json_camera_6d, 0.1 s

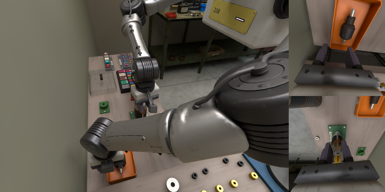R 0 42 575, -3 73 69, -91 27 -32, 28. L -113 227 468, -2 73 69, 97 -14 18, 50. Base. Camera 591, 3 -73 -69
{"right": {"position": [0.000, 0.042, 0.575], "rotation": [0.421, 0.631, -0.652, -0.907, 0.272, -0.323], "gripper": 0.028}, "left": {"position": [-0.113, 0.227, 0.468], "rotation": [-0.232, -0.674, 0.702, 0.972, -0.143, 0.185], "gripper": 0.050}, "base": [0.000, 0.000, 0.000]}

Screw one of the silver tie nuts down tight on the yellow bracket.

{"right": {"position": [0.004, 0.039, 0.578], "rotation": [0.770, 0.452, -0.450, -0.637, 0.517, -0.572], "gripper": 0.028}, "left": {"position": [-0.113, 0.227, 0.467], "rotation": [-0.233, -0.674, 0.701, 0.972, -0.143, 0.185], "gripper": 0.050}, "base": [0.000, 0.000, 0.000]}
